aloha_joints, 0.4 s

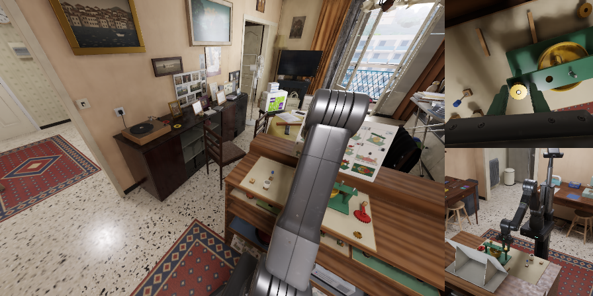R joints -7 43 71 0 65 -164, 630 3 134, 0 0 -100, -16 -99 0, 36. Torso joints 513. Base. Camera -95 51 687, 68 47 -57, 57 -82 0
[-0.120, 0.757, 1.245, -0.003, 1.140, -2.856, 0.33, 0.513, 0.000, 0.000, 0.000]

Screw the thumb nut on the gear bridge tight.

[-0.119, 0.757, 1.244, -0.002, 1.141, -2.838, 0.14, 0.514, 0.000, 0.000, 0.000]
